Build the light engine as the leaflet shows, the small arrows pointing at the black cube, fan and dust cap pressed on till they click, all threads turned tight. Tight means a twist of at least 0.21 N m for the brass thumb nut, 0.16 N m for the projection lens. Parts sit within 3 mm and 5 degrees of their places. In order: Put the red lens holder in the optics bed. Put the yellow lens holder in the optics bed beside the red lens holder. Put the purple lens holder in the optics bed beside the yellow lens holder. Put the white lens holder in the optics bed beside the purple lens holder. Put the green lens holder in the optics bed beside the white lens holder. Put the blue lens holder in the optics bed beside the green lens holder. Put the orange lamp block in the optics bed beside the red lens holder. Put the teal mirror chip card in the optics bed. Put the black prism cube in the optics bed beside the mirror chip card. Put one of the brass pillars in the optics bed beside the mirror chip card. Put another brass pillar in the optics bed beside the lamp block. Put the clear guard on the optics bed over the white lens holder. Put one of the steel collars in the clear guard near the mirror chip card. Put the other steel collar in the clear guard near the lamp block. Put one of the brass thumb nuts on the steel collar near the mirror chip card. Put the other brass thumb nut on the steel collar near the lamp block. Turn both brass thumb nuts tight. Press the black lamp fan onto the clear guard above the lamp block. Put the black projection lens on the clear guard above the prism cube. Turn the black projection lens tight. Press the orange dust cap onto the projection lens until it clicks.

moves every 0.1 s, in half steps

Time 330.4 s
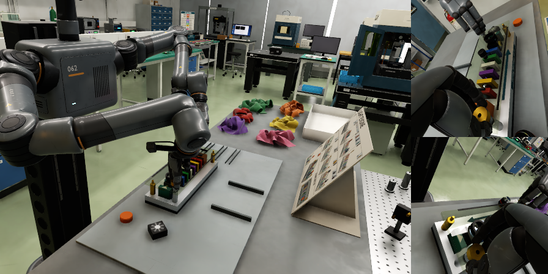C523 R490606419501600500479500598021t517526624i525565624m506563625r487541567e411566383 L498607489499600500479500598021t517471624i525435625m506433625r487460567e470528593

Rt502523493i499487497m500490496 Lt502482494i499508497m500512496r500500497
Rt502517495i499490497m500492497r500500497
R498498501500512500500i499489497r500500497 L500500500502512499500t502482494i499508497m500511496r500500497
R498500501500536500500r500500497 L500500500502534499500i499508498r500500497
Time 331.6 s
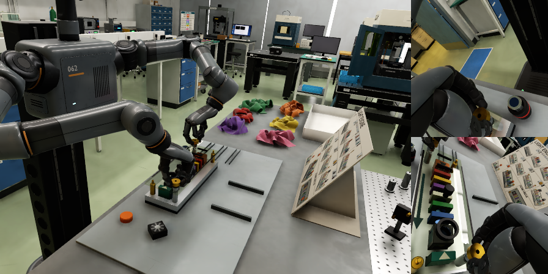C523 R489606419500600500590500544018t516529623i525564625m506562624r487542557e386568373 L499607489499600500591501542018t517470623i525437624m506436625r487459558e486535575

R498500501499606498500 L497500499502606499500r500499499e539518421
R498500501500606500500 L497500499502606499500e532506420
R498500501499606498500 L497500499502604499500e526504422
R498500501499606498500 L497500499502604499500
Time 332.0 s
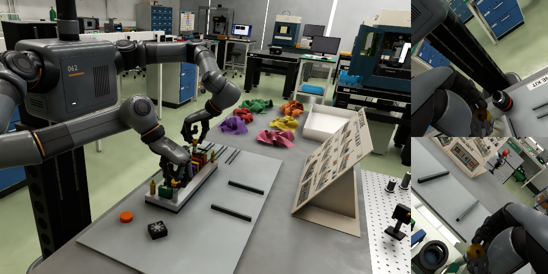C523 R489606419500600501595500468018t516529623i525564624m506562624r486542557e388574376 L499607489499600499594501467017t518471624i525437624m506436625r487458557e493537559

R499500503497604499500t504522492i499487496m500491496 L497500499502604499500t500477491i499509497m500511495r500499500e513500440
R499500503498592501500t502510497i500494498m500496498 L497500499502592499500t500489497i500504499m500505498e506480450
R498500501498572501500t500499500i500501500m500501500 L497500499502574499500t499500500i500499500m500499500r500501500
R498500501498544501500 L497500499502546499500t500501500r500501500e502490481
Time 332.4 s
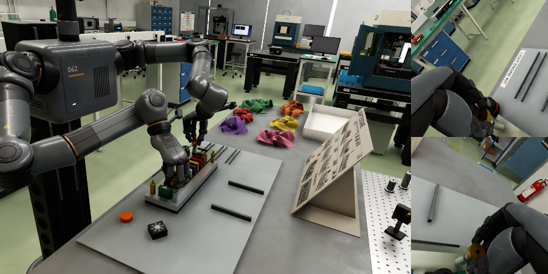C523 R489607419501600501563501422020t516527623i525565624m506563624r486542557e401583385 L499608489498600500562501421019t518472624i525437624m506436625r486457557e495536549

R499500503498518501500t500499500i500502500m500502500 Lt500501500i500498500m500498500
R498500501498504501500t500499500i500502500m500502500 Lt500501500i500498500m500497500
Rt500497500i500504500m500503500 L500500500t499503500i500496500m500496500
R500500500500484500500t501493500i501507500m500508500r500499504 L500500500501484497500t498507499i501493500m500493500r500501504
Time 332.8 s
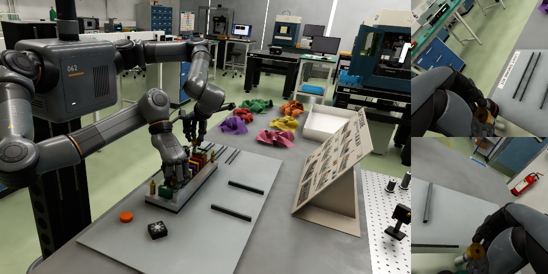C523 R489607419501600501557500418026t516525623i525569625m506566624r486542557e403583387 L499608489499600501556501417027t518475624i525433624m506432625r487458557e495535548

R503498501500460500500t501495500i500505500m500507500r500498506 L501500502499460498500r500502506
R502498499500432500500r500498508 L501500502500432500500t499503500r500501508e496498524
R499500498500410500500 L499498503500410500500m500499500
R497500499500398500500r500500504 L498498501500398500500r500500504
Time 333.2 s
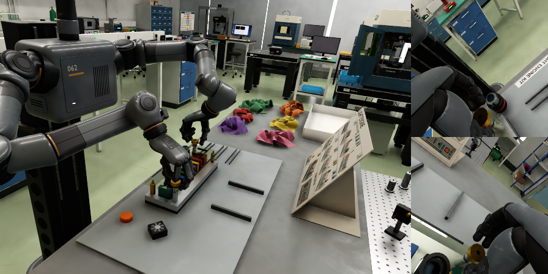C523 R489607419500600500591500459035t517521623i526573625m506572624r487540565e394578380 L499608489499600500591501458036t517480624i526428624m506427625r487460565e494535553

R497498499502394499500 L498500501500394500500t500499500
R500498500502394499500 L501500502500394500500
R500500500502396499500r500500501 L501500502500394500500e469486578
R502498499502396499500 L499500503498394501500
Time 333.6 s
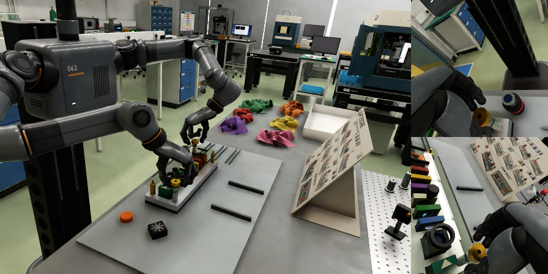C523 R489607419500600499594500535035t517521623i526573625m506572624r487540566e384569374 L498608489499600501594500535035t517479624i526428624m506427625r487460566e490534568

R501496497503396501500 L498498501497394499500
R502496499503396501500 L498498501499396498500e450472574
R501498502503394501500t500501500i500499500 L500500500500396500500t500499500i500499501m500502500
R501498502503404501500t500505500i500495500m500496500 L500500500497404499500t500495500i500503501m500505500
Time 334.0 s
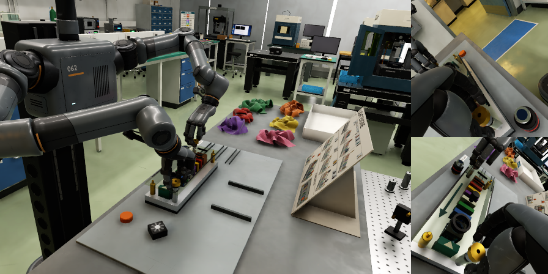C523 R489606419501600499543500590035t517521623i526572625m506572624r487540567e393565375 L498608489499600502542499591035t517479624i526427625m506428625r487460566e480529583

R501498502503416501500 L498500501497416499500i500504500m500505500
R500498500503424501500t500504500i500495500m500496500 L498498501497426499500t500495500i499506500m500505500
R500500500500432500500t500504500i500495500m500496500 L497498499499434498500t500496500i499506500m500506500
R501500502500440500500i500495500m500496500 L496500497499442498500t500496500m500501500
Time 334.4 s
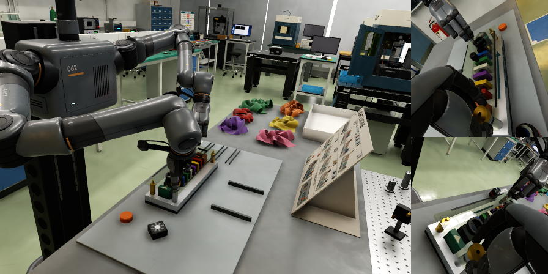C523 R489606419501600500496500600025t517526623i525567625m506568624r487540567e407566380 L498608489499600501495499600025t517474624i525432625m506432625r487460566e472527591

R501500502499462503500t500504500i500499500m500496500 L496500497497462499500t500496500i500500499m500500499
R500500500499486503500t500499500m500496500 L498500501497484499500t500498500
Ri500501500m500496501 L500500500t501493498i499506499m500507498
Rt500501500i500498500m500501501 Lt502484495i499513498m500512497r500500497
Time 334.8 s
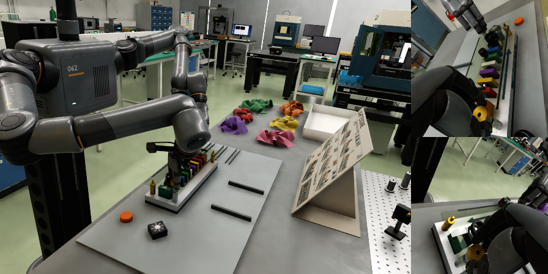C523 R489606419500600500479500598023t517526624i525567625m506564625r487540567e411565382 L498608489499600500478500598022t517471624i525433624m506433624r487460566e470527593

Rt500509498i500494499m500498499r500500499 Lt502479492i499515496m500514495
Rt501516496i499491498m500494497r500500497 Lt502483495i499511497m500509497r500500497
Rt501517495i499490497m500492496 Lr500500497
Rt502517495r500500497 Lr500500497
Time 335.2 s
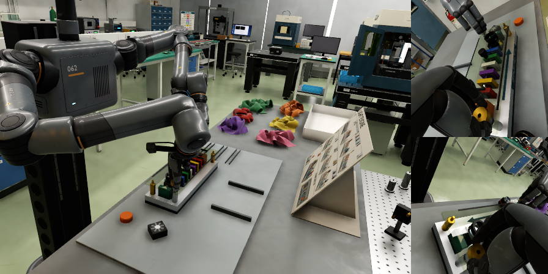C523 R489607419500600500479500598019t517529623i525565625m506563624r487540564e411565382 L498608489499600500478500598019t517471623i525436625m506436624r487460562e470527593

Rr500500497 Lr500500497
Rr500500497
Rr500500497 Lr500499497
hold
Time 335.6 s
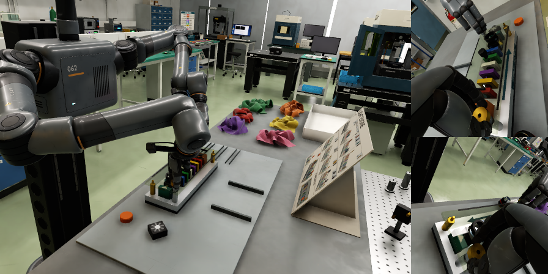C523 R489607419500600500479500598018t517529623i525565625m506563624r487540561e411565382 L498608489499600500478500598019t517471623i525436625m506436625r487460559e470527593

R500500500499508498500r500501497 L498500501502508499500
R500500500499530498500 L498500501502530499500r500499499
R499500498500552500500 L501502502500552500500r500499499
R499500498500566500500t502518495i499490497r500501498 L501502502501564502500t502481493i499511496m500509496r500499499
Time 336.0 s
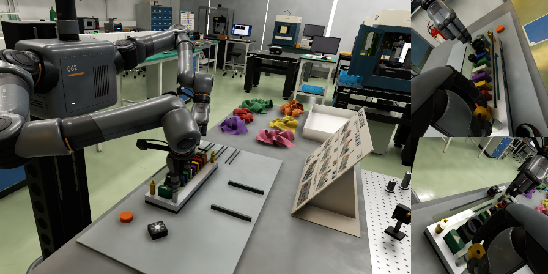C523 R489607419500600500506500600018t517529623i525565625m506563624r487541558e406566380 L498608489499600500505500600019t517470623i525436625m506436625r487458557e472527591

R499500498500570500500t503520493i499488496m500491496e439498472 L499500503501570502500t502478492i499512496m500510496r500499499
R500500500500578500500t503522492i499487496m500490496r500501499 L498500501500580500500t502476491i499514495m500512495
R499500498500592500500t503523492i499486496m500489496 L498500501500592500500
R499500498499600498500m500490496 L498500501501600502500
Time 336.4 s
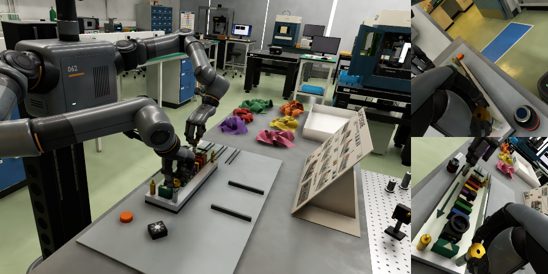C523 R489607419499600500563500577018t517530623i525566625m506563624r486542557e392565374 L498608489499600500562500578018t517470623i525436624m506436624r486457556e480530583

R499500498499602498500i499486495 L497500499501602502500i499513496
R499502498501602497500 L497500499500602500500e546522426
R499502498501602497500 L498500501500604500500
R499500498499604498500 L498500501502606499500
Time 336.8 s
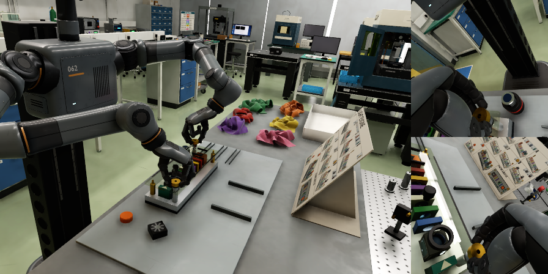C523 R489607419500600501599500513018t517530623i525565624m506563624r486542557e384567373 L499608489499600499599501513018t516471623i525437624m506436624r486457556e490535568

R500500500500606500500 L497500499502606499500e526502422
R500500500500606500500 L497500499502604499500
R499500498497606499500 L497500499502604499500t504475491m500509496e514496437
R499500498498598501500t502515496i499492498m500494498 L498500501501598497500t502484495i499507498m500506498
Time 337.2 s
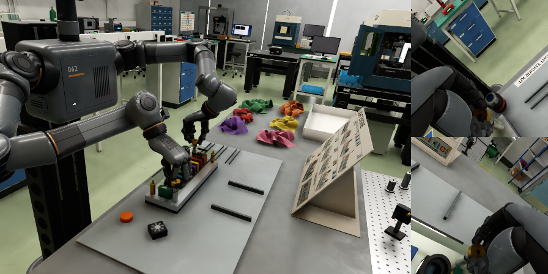C523 R489607419501600501580500440018t517529623i525565624m506563624r486542557e394576379 L499608489498600500580501440018t518472623i525437624m506437624r486457556e494536553

R499500498498580501500t500503500i500499500m500499500 L498500501501580497500t500497500i500501500m500501500
R499500498498556501500t500499500i500501500m500501500 L498500501502556499500t499501500i500499500m500499500e502488477
R497500499498528501500t500499500i500501500m500502500 L500500500502528499500t499501500i500499500m500498500e499478485
Rt500499500i500502500m500502500 Lt499501500i500498500m500497500
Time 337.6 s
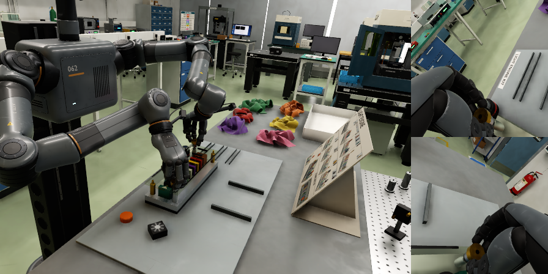C523 R489607419501600501555500416022t517527624i525567625m506564624r486542557e404581385 L499608489498600501555502417023t518475624i525436625m506435624r486457556e495534548

Rt500498500i500502500m500503500 Lt499501500i500497500m500497500
R501500502500490500500t500494500i501507500m500507500r500499503 L500500500499492498500t499506500i501492500m500493500r500501503
R503500501500470500500t500494499i500505500m500507500r500498506 L501500502499470498500t499506499r500501505e499496507
R502500499500444500500t500496500r500498507 L501498502499444498500t500503500m500495500r500501505
